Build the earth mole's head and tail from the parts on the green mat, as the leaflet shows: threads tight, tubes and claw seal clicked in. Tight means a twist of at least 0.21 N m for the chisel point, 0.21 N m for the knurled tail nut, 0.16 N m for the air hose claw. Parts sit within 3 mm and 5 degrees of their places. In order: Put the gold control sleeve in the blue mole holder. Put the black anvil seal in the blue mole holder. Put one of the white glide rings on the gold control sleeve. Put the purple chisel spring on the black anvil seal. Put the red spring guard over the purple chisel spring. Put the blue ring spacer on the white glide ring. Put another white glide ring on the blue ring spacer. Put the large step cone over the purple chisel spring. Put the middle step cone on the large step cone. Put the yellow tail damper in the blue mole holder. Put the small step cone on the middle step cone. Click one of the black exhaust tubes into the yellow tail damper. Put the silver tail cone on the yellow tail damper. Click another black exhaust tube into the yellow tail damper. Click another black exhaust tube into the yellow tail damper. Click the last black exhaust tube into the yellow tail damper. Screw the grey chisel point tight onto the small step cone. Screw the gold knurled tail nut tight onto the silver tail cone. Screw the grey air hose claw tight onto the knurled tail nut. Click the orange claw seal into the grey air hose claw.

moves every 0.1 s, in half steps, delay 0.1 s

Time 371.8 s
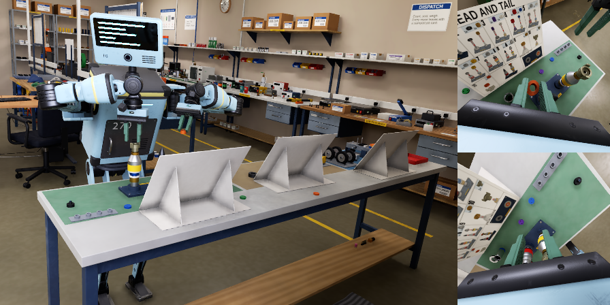C515 R412592609500600500400500499036e337553603 L450586652483573434403500524023e510566740

L391510474500528500500e474498416
L392518478500532500500e467504417
L390524484500536500500
L403528490498534501500
L428524494498528501500
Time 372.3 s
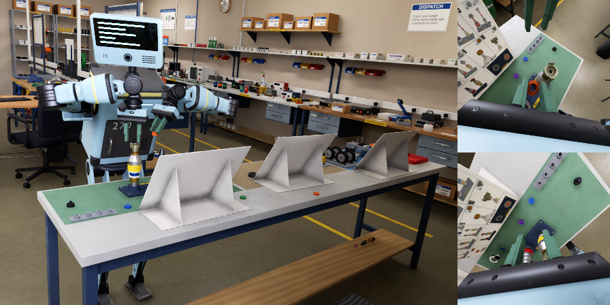C515 R412592609500600500400500499036e337553603 L420591647465574442415500552023e501568718

L456516499500518500500
L482508501
hold
hold
L500500500
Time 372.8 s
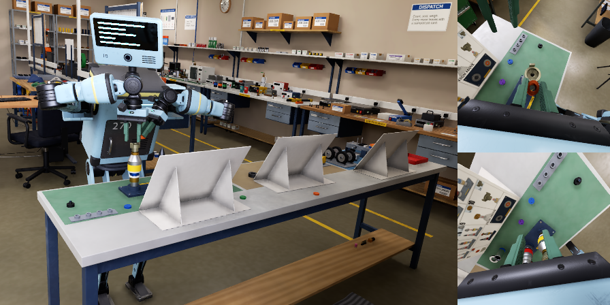C515 R412592609500600500400500499036e337553603 L413594646459573446421500561023e499569715

L492504491
L480508472
L474514462
L477518463
L483522473
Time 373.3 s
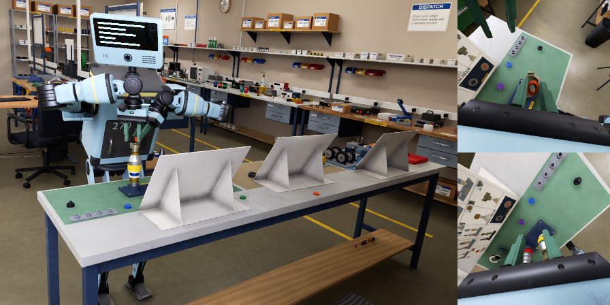C515 R412592609500600500400500499036e337553603 L408596640459574446421500561023e496570710

L494524490
L499518498
hold
L500506500
hold
hold
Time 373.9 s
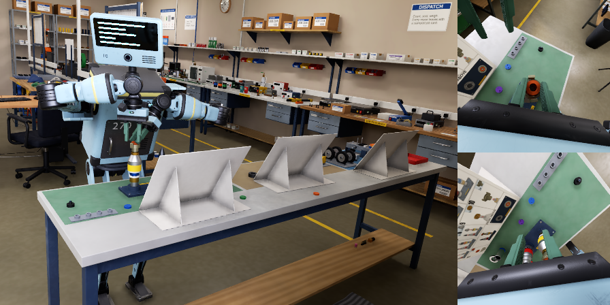C515 R412592609500600500400500499036e337553603 L407599638459573445421500561028e494573707

L500506500502500499517
hold
hold
hold
R497500511500498500500 L502494508500502500500e506488506
R494502531500494500500 L511476519
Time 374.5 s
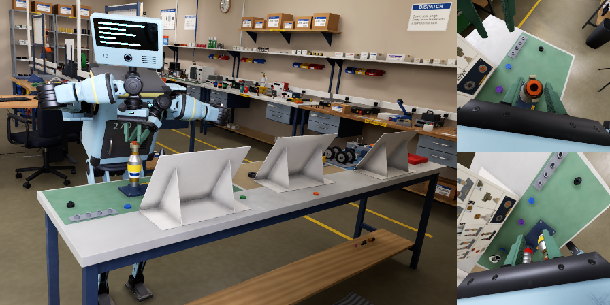C515 R412592609500600500400500499036e337553603 L407600638459573446421500561044e494572708

R493504557500490500500 L529460527
R490506584500486500500 L553460532
R488508596500484500500 L574480525
R486508602500482500500 L588506510501500502500
R488508589500484500500 L596526499
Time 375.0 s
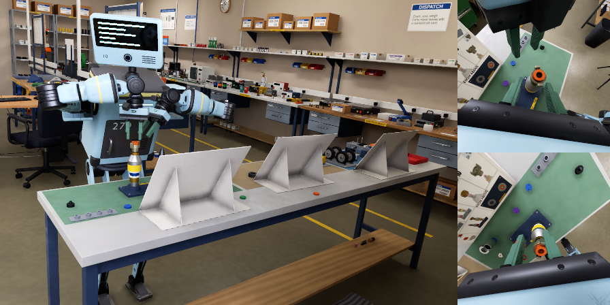C515 R409593629500600500401500487036e339553603 L420593644459573446421501561044e503571722

R492506567501488502500 L598530498
R494504542 L586526498e522514559
L564520499
R497500504502498499500 L540514498
hold
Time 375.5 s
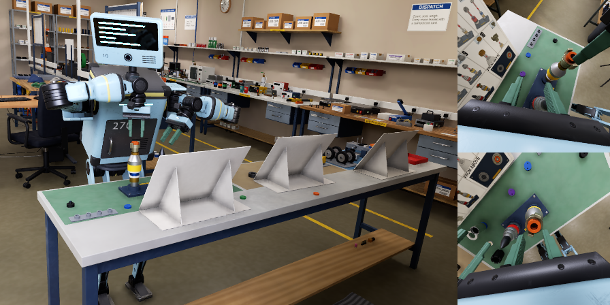C515 R408594642500600499402500480036e342552604 L441599644458573446421500561044e508575734

R499500498500500500500
hold
L500500500
hold
hold
R502500499
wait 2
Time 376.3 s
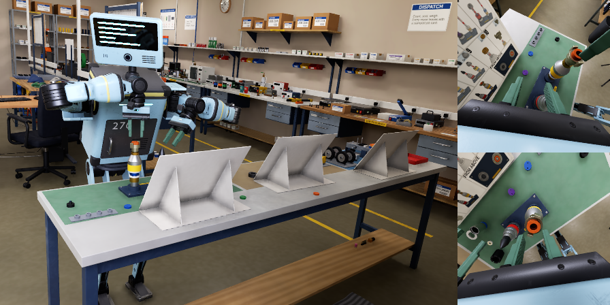C515 R408594642500600500402500480036e342553604 L443600644458573446421500561044e508575735

hold
R499514489
R499528478
R499536482
R500534491
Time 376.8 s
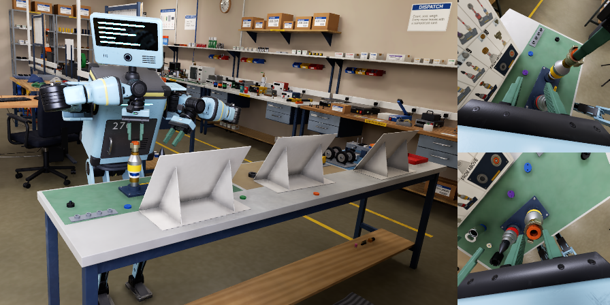C515 R407598639500600500402500480036e341555603 L443600644458573446421500561044e508575735

R500522500
hold
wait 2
R500500500
R500494500500500500463
hold
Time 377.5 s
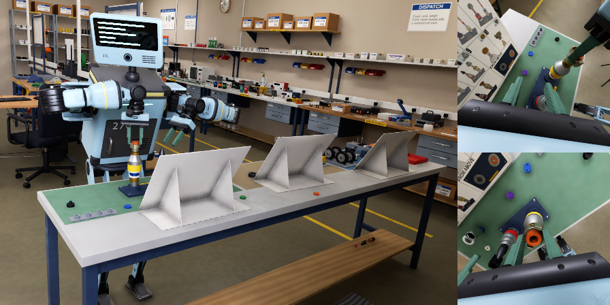C515 R407601638500600500402500480036e340557603 L443600644458573446421500561044e508575735

hold
hold
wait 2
R500508500
R500516500
R500520500
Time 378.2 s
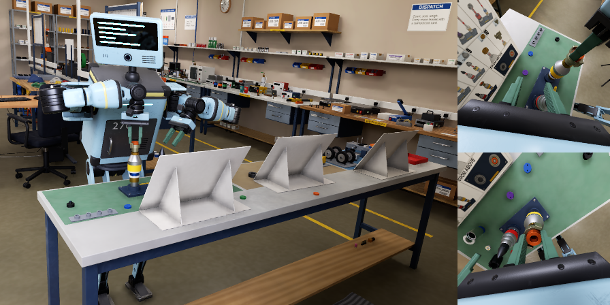C515 R407601638500600500402500480029e340557603 L443600644458573446421500561044e508575735

R500524500
R500524500
hold
R498516501
R498510501
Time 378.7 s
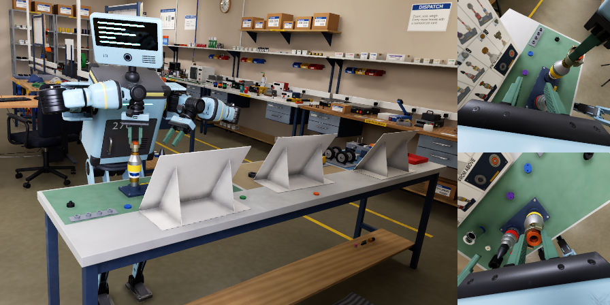C515 R407601638500600499402500480029e340557603 L443600644458573446421500561044e508576735

R498508501
hold
hold
hold
R500502500e497496499
R498496501e498490501
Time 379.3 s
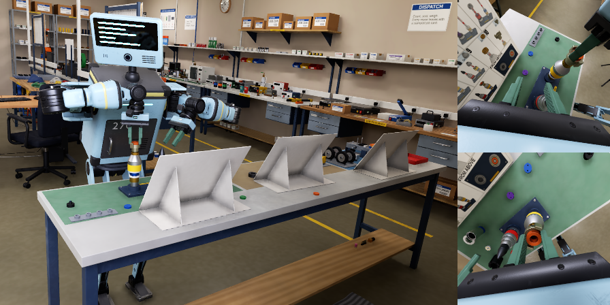C515 R407601638500600499402500480029e340557603 L443600644458573446421500561044e508575735

R498494501
hold
hold
R500496500
R500498500501500502516
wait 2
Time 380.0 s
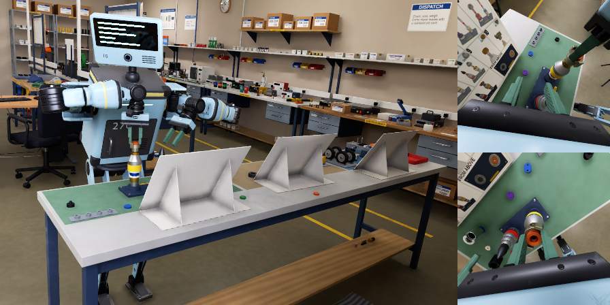C515 R407601638500600500402500480038e340556603 L443600644458573446421500561044e508575735

R500502500
R500500500
R505486493
R515472482
R531470462
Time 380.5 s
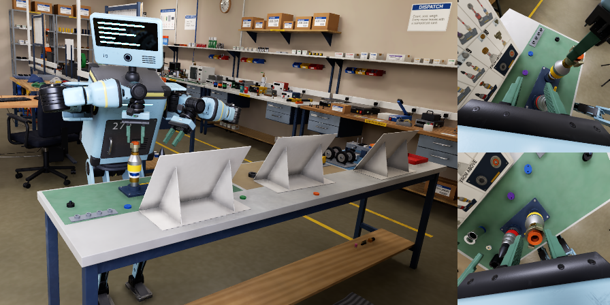C515 R408599637500600500402500480045e340556603 L443600644458573446421500561044e508576735

R548472439
R556474428
R557476427499500498500
R556478428
R552480429
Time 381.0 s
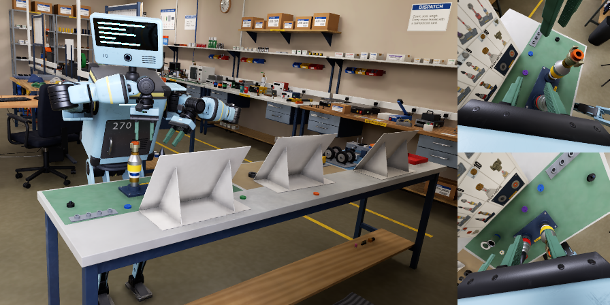C515 R422592620500600500402500480045e347553605 L443600644458573446421500561044e508575735

R544482443
R532488459
R516494480
hold
hold
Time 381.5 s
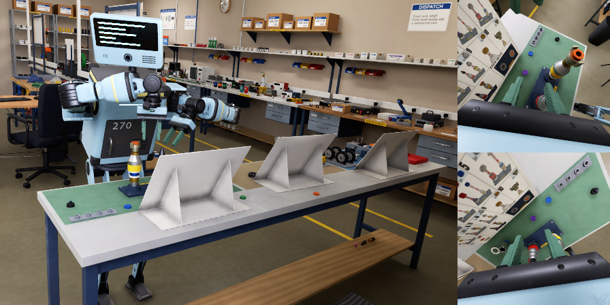C515 R430588609500600500402500480045e356551608 L443600644458573446421500561044e508575735

hold
hold
hold
hold
hold
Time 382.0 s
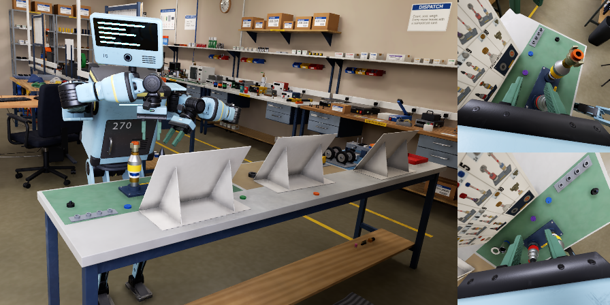C515 R430588609500600500402500480045e356551608 L443600644458573446421500561044e508576735

hold
hold
hold
hold
hold
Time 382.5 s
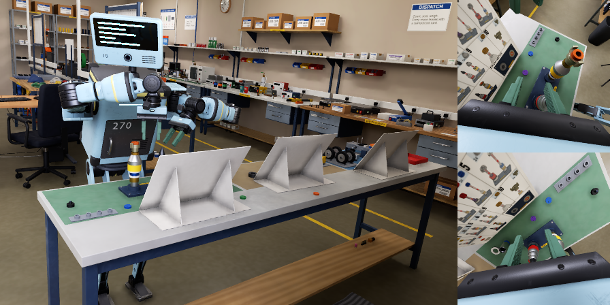C515 R430588609500600500402500480045e356551608 L443600644458573446421500561044e508576735

done
